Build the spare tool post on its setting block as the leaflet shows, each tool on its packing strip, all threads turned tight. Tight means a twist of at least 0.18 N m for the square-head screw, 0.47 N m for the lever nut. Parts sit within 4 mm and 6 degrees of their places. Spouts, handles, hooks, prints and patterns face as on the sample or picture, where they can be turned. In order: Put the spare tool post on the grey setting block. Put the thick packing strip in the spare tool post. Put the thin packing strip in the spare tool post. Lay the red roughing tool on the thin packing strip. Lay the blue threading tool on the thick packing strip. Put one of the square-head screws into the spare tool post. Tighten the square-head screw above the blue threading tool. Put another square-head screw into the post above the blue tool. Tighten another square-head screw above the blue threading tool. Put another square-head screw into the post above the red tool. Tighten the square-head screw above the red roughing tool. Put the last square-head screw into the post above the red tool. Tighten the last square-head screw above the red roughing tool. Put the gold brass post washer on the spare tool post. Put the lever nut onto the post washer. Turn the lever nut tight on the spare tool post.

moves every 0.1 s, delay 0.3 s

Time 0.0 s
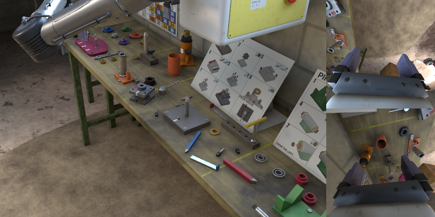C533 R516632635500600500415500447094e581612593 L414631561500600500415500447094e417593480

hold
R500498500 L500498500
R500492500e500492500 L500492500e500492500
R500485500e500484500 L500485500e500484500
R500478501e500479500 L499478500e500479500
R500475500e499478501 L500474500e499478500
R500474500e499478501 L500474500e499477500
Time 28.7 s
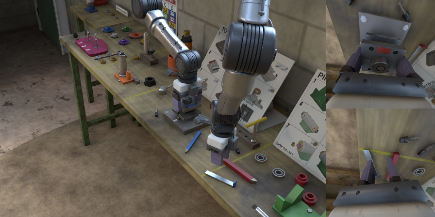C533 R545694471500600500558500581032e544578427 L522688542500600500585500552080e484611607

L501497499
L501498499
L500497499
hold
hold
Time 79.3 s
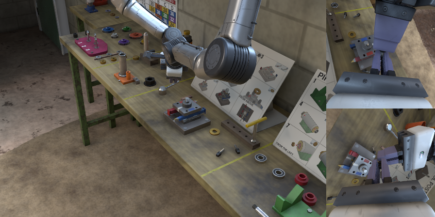C533 R510660551498582557507443582009e540598452 L509667554503558419400500497016e448594622

L500501502
L500502506
L499503513
L498503520501502499500
R501500499500499500500 L496502522503505497500
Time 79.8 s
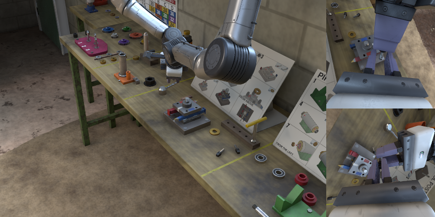C533 R509660551498582557507443582009e540598452 L509668554503558419400500497024e448594622

R503500498498498499500 L494499521504509496500
R507502496496495498500 L493496519505512494500
R511503494493492497500 L492495519507513493500
R514504493491490496500e525508505 L491496518507514493500
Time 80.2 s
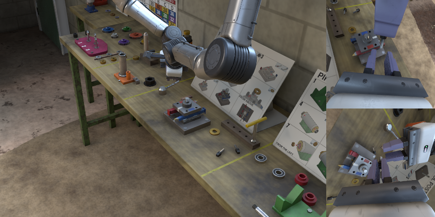C533 R510660551498582557507443582009e541598452 L509669562501560420400502500024e448593626

R515505491490488496500e526508507 L490497518507515493500
R517507491490487496500e524507507 L490498519508515493500
R517507490489487496500e522506507 L489499519508515493500
R516508491489488496500e520506509 L489500519507515493500
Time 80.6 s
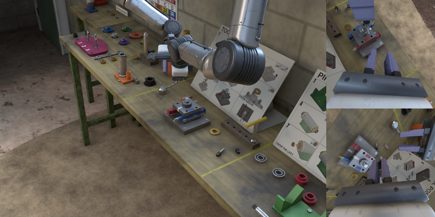C533 R514661548496587549496451587009e548600453 L505667570492567426403511520024e448589633

R516509491489488496500e519505510 L490500519507515493500
R516510491489488495500 L491500518507514493500
R515511491489488495500 L492500517506513494500
R513512492489487496500 L493500513505510495500
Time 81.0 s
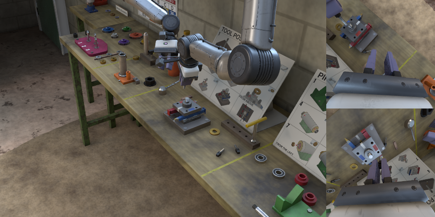C533 R521664544493594534476466591009e557603456 L501666578485576437411518543024e448586639

R512514493489487496500 L496500509504507497500
R510515494490488496500 L498500505502504498500
R508515495491489496500
R505512497492491497500
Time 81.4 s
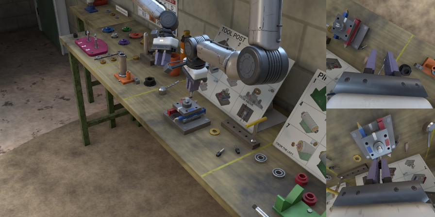C533 R528670540495599514455485588009e565605462 L497666586481584448424521561024e447582644

R502508498494494498500
R501505499497497498500
hold
hold
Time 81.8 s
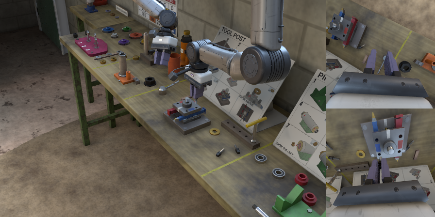C533 R531675538499600502443497582009e566607467 L497666587481584450425521563024e447581644

hold
R499502500
R499505500
R499506500
R500506500500497500500
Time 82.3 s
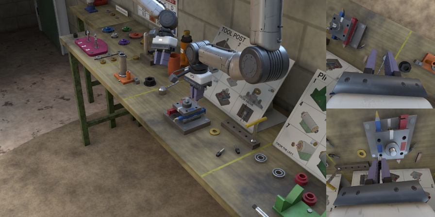C533 R531676538500600500441501580009e566607468 L497666587481584450425521563024e447581644

R500504500500478500500e518502510
R501501500500458500500e530502517
R501500500500449501500
R500500500500448501500
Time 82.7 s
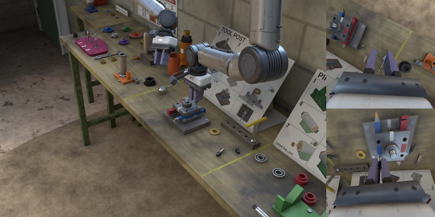C533 R530679538500600500439501579009e566608469 L497666587481584450425521563024e447581644

R500500500500447500500e531500526
R500500501500447500500
R501500501499448500500
R500500500500448500500e526496531
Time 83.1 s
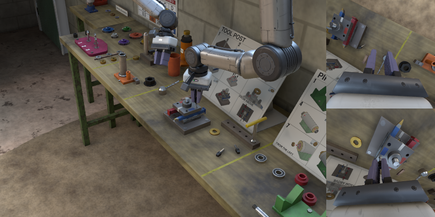C533 R531679538500600500403500523009e579608477 L497666587481584450425521563024e447581644

R500500500500447500500
R500500501500447500500
R500499501499448501500e520492537
R500499500499448500500
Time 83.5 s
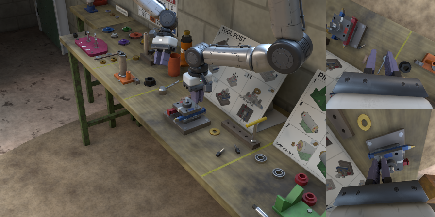C533 R531679538501600500415501447009e591607489 L497666587481584450425521563024e447582644

R501500500500447500500e509494524
R500500500500447500500e503497509
R500500500500447500500e501499504
R500500501500448500500e499500499
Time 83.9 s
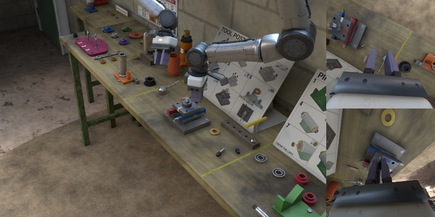C533 R531679538501600501487501401009e600603506 L497666587481584450425521563024e447582644

R499500500499448500500e499501498
R499500499499447500500e500500501
R500500500500447501500e501499503
R500500500500447501500e501499499
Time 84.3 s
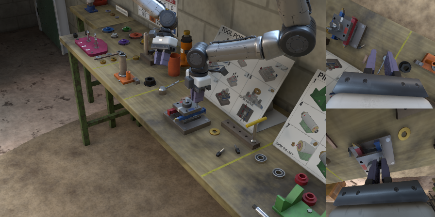C533 R531679538500600501553500415009e600603507 L497666587481584450425521563024e447581644

R500500500500447500500e500500500
R499500500500451500500e500501500
R500500500500469500500e500500499
R500500500500488500500
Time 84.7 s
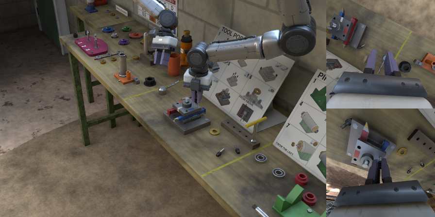C533 R531679538499600500597501478009e601603507 L497666587481584450425521563024e447581644

hold
hold
R500503500 L500500500501502499500
R500506500 L500500500502504498500
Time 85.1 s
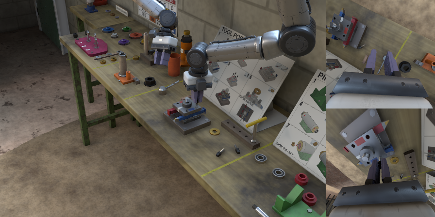C533 R530679538500600500597500525009e600603507 L497666587481584450425521563024e447581644

R500507500 L500500501504508496500
R500507500500504500500 L500500502506511495500
R500504500500522500500 L500499502507514493500
R500502499500542500500 L500499501507515492500
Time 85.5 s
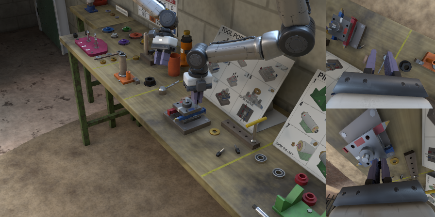C533 R530680538500600500597500525009e600603508 L497666587481585451427521565024e447582644

R499500500500552500500 L499500501507515493500
R499500500500554500500 L500500502508516493500
R499500500500554500500 L500500502508516492500
R499500500500554500500 L500500502508515492500
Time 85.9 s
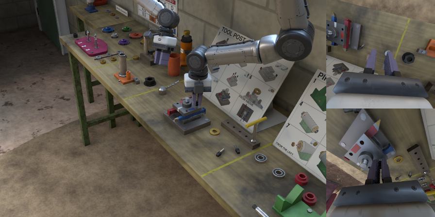C533 R531682538500600500600500493009e597605501 L497666588481591463444521580024e448582644

R499500500500554500500 L500501502508515492500
R499500500500554500500 L501501502508516492500
R499500500500554500500 L501502502508516493500
R499500500500554500500 L501502503508515493500
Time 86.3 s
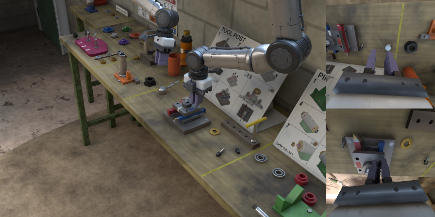C533 R531682538500600500565500424009e587608486 L497666588485596478466516593024e448582643

R499500500500554500500 L500501503507514493500
R499500501500554500500 L500501502506513494500
R499500501500554500500 L500501501504509495500
R499500501500554500500 L501501501503506497500
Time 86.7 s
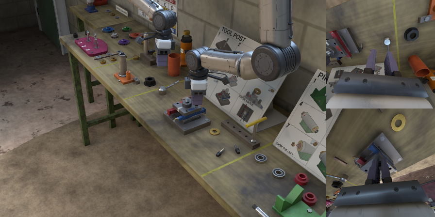C533 R531682538500600500491500400009e575608475 L498667589493599492490507599024e448583642

R499500501500554500500
R499500501500554500500
R499500501500554500500
R499500501500554500500
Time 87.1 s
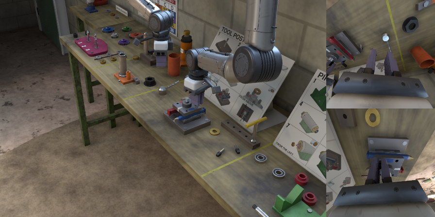C533 R531682538500600500423500436009e560607467 L498667590500600499505501600024e447583642

R499500501500554500500
R499500502500554500500e459490502
R499500502500554500500
R499500502500554500500
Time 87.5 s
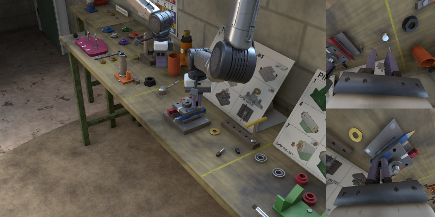C533 R531682538500600500401501511009e542604464 L498667590500600500506500600024e447583642

R499500502500554500500
R499500502501554500500
R499500502501555500500e461483519
R499500502500554501500
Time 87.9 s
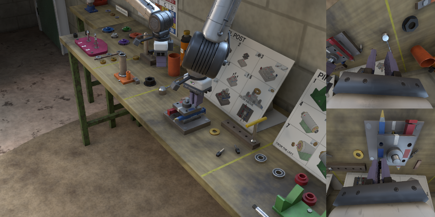C533 R531682538500600499439501579009e524599466 L498667590500600500506500600024e447583642

R499500502500554501500e476488517
R499500502500551500500e489494508
R499500501501532500500
hold
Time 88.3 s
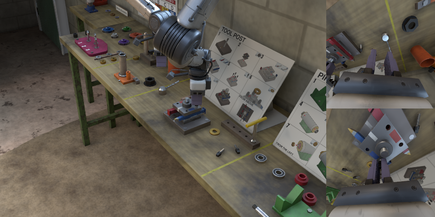C533 R531683538500600499523501597009e505590476 L498667590500600500506500600024e447583642

R499500501500502500500
hold
R499500501500500501512
hold
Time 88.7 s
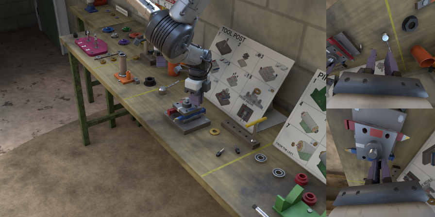C533 R531683538500600500558500581009e504589476 L498667590500600500506500600024e447583642

hold
hold
R501500501500496500500
R501500500500477500500
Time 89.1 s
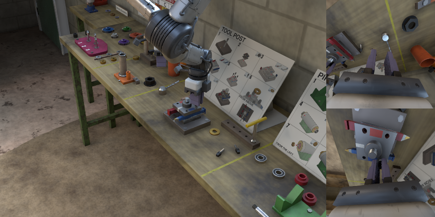C533 R531683538499600500559501581014e504589477 L498667590500600500506500600024e447583642

R500500500500456499500e533516477
R501500499500445499500
R500500499500444500500
R500500500500445501500
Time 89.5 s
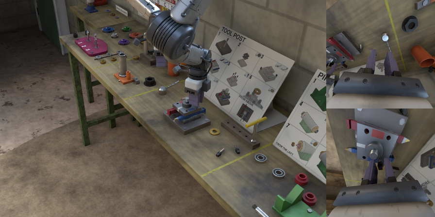C533 R530683538499600500547501588021e506591475 L498667590500600500506500600024e447583642

R500500500500444501500e547516488
R501500500500444500500
R501500499500444500500
R499500500500445501500
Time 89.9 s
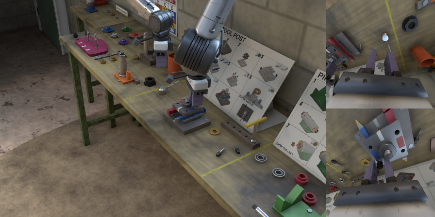C533 R530682538500600500467501594021e524598466 L498667590500600500506500600024e447583642

R500500500500445501500
R501500500500444500500e544509508
R501500500500444500500
R501500500500445500500
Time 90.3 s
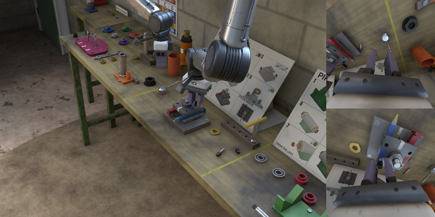C533 R530682538501600500408501539021e543604464 L498667590500600500506500600024e447583642

R500500500500445500500
R500500500500444500500
R500500500499444500500
R500500500499444500500e536502524
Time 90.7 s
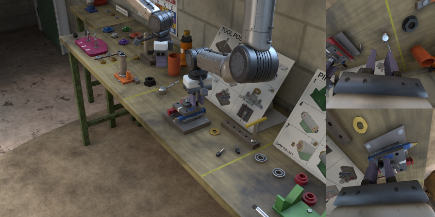C533 R531682538501600500409501458021e561607468 L498667590500600500506500600024e447583642

R500500500500444501500
R501500500500445501500
R500500500500445500500
R499500501500444500500
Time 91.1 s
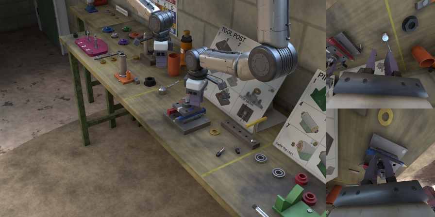C533 R531682538501600500481500402021e580609479 L498667590500600500506500600024e447583642

R500500501499448500500
R501500500499467500500
hold
hold
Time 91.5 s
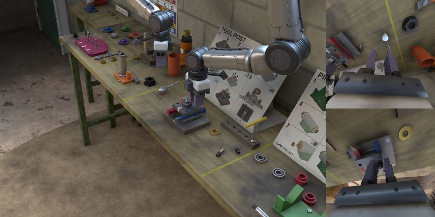C533 R530682538500600501551501414021e589608488 L498667590500600500506500600024e447583642

R499499500500501501487
hold
R500500500500500500500
hold
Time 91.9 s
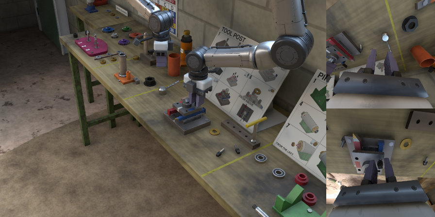C533 R531682538500600500574500432021e593607493 L498667590500600500506500600024e447583642

hold
hold
R500500500500504500497
R500500500500523500500
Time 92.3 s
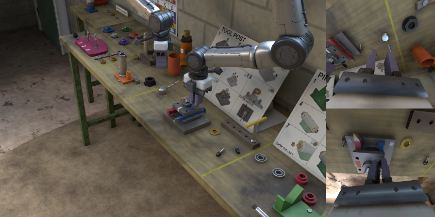C533 R531682538500600500573500432009e593607493 L498667590500600500506500600024e447583642

R500500500500544500500
R500500500500554500500
R500500500500556500500
R500500500500556500500e472501474
